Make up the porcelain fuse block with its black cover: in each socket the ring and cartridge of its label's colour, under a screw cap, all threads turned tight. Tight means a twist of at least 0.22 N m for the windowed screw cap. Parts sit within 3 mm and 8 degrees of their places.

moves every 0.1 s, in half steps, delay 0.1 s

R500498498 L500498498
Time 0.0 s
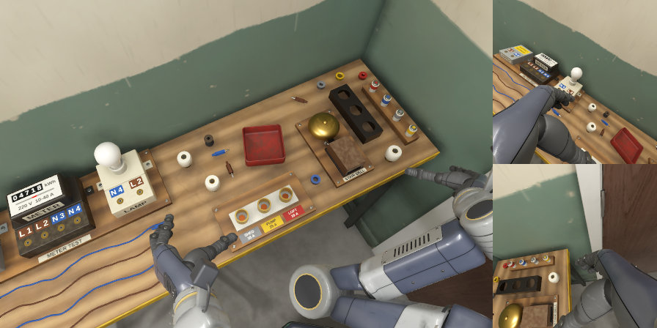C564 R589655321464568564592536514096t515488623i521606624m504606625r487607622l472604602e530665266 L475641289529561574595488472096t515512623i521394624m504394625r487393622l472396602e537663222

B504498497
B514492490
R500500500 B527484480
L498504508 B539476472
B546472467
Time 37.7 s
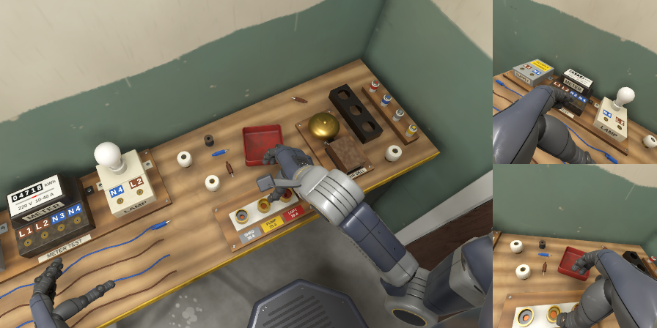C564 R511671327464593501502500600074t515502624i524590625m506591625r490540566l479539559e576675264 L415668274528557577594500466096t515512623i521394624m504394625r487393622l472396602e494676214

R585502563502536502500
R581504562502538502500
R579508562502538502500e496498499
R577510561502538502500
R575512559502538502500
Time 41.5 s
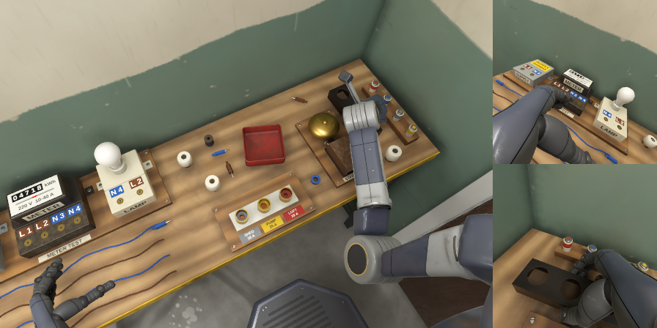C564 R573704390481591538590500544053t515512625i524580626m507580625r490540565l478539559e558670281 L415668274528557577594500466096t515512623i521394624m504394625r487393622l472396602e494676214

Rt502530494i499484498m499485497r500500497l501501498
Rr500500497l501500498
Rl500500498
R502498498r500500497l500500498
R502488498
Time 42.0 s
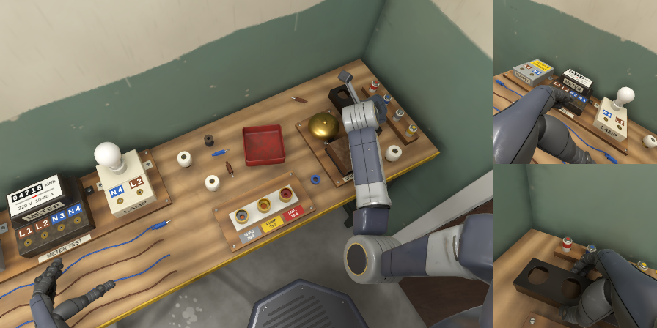C564 R573704391482591538590500543051t515513625i524580625m506580625r490540561l479540555e558670281 L415668274528557577594500466096t515512623i521394624m504394625r487393622l472396602e494676214

R501470496500498500500t501530493r500501497l500501498
R494448491500490500500
R484434480500480500500
R470430467500472500500m500485496r499501499l500501498
R461434455500466500500
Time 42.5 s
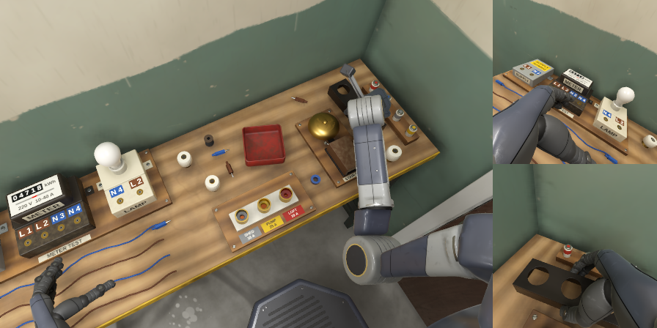C564 R571694389479591536587500550051t514514624i524579625m506580625r490541557l479541552e558670280 L415668274528557577594500466096t515512623i521394624m504394625r487393622l472396602e494676214

R454446447500464500500
R450458444500464502500r500502499
R448468446500464502500e533512470
R448474446500462500500
R448480446500462500500
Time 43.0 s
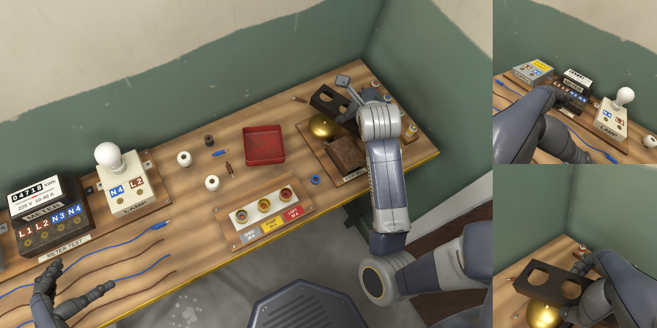C564 R558680375468591528566500575051t514514624i524579625m507580625r490543556l478542551e566673272 L416668274528557577594500466096t515512623i521394624m504394625r487393622l472396602e494676214

R450484446500464502500
R450486446500464502500
R450490446500464500500
R450492446500464500500
R450496446498464500500
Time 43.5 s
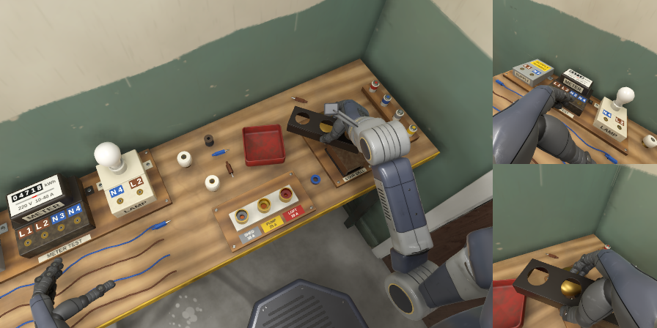C564 R543676360461591516537500593051t514514624i524579625m507580625r490543556l478542551e580676268 L416668274528557577594500466096t515512623i521394624m504394625r487393622l472396602e494676214

R450498446498464502500
R450500446500464502500t503530493
R448502446500464502500
R446504446500464500500
R445506443500464500500
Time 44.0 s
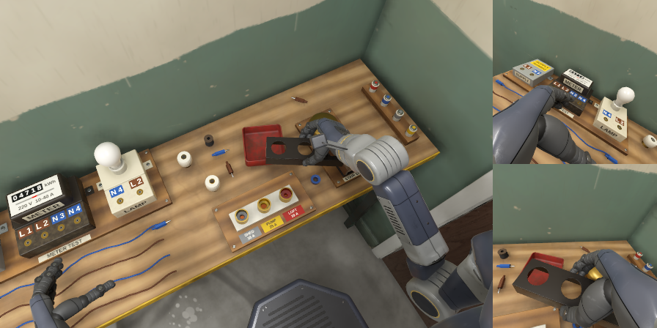C564 R529676344457590501503500600051t514514624i524579625m507580625r490543556l478542551e590676267 L415668274528557577594500466096t515512623i521394624m504394625r487393622l472396602e494676214

R443510443500464502500
R441518440500464502500
R442524438500464500500
R447532444500468500500
R455536454500472502500
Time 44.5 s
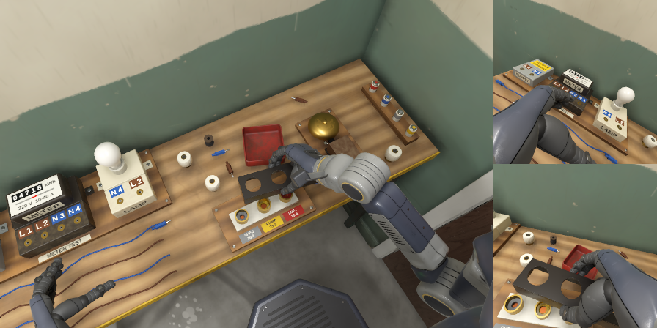C564 R515680330459590488473500596051t515514624i524579625m507580625r490543556l478542551e595676268 L415668274528557577594500466096t515512623i521394624m504394625r487393622l472396602e494676214

R472536469500480502500
R487530485500490500500
R497516493500496500500
hold
hold
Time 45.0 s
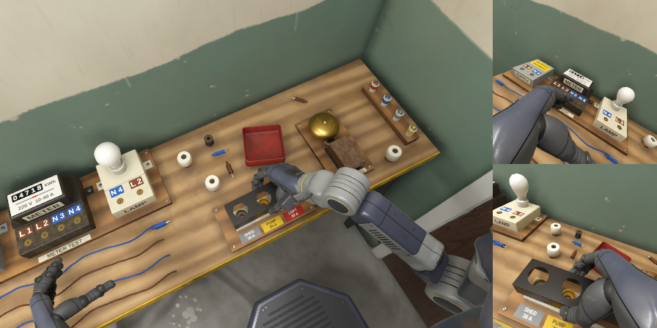C564 R506689321462590480455501589051t515514624i524579625m507580625r490543556l478542551e598676269 L415668274528557577594500466096t515512623i521394624m504394625r487393622l472396602e494676214

hold
R504514499500502502500t504530493e523496509
R505530497502504502500
R505534497
R504530499
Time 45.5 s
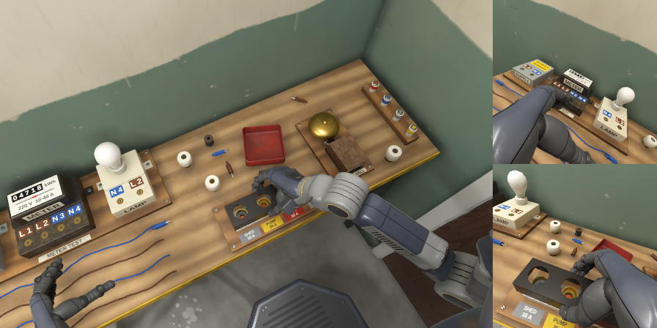C564 R506693320461590481456500590051t516514624i524580626m507580625r490543556l478542551e603675271 L415668274528557577594500466096t515512623i521394624m504394625r487393622l472396602e494676214

R502524500
R500520498
R502520498
R502524498t501529494
hold
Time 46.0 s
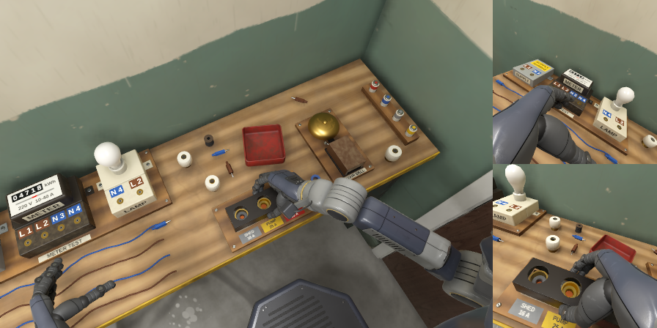C564 R506697321460590482457499590051t517514624i524580626m507580625r490543556l478542551e606674271 L416668274528557577594500466096t515512623i521394624m504394625r487393622l472396602e494676215

R501520496
hold
hold
R501504496
R500478498
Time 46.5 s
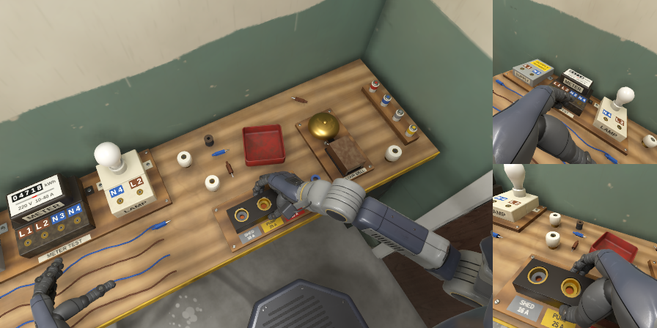C564 R506700320461590481456500590051t516514624i524580626m507580625r490543556l478542551e606674272 L416668274528557577594500466096t515512623i521394624m504394625r487393622l472396602e494676215

R502460498
R502456498t503530494
R502462498
R502474498
R502486500
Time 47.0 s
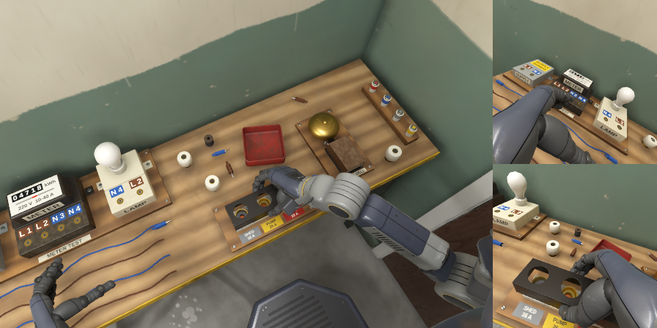C564 R506691320461590482457499590051t517514624i524580626m507580625r490543556l478542551e602675271 L415668274528557577594500466096t515512623i521394624m504394625r487393622l472396602e494676214

hold
R502498498
hold
R503500497
R503508497503498503500
R503516497507498504500
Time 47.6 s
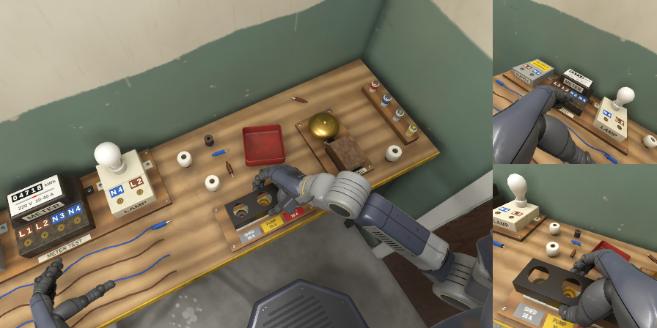C564 R506690320461590482456499590051t517514624i524580626m507580625r490543556l478542551e602675270 L415668274528557577594500466096t515512623i521394624m504394625r487393622l472396602e494676214

R503526497505498503500
R502534498
R502530498
R502522498t503530493
R502520498e512496509
